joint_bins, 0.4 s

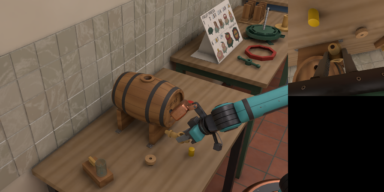R joints -39 -19 134 -44 35 64, 498 242 108, 69 5 -72, -8 100 0, 30. Camera 56 1030 898, 52 -65 -56, -78 -62 -1

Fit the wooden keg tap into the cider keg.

167 120 130 165 112 67 1
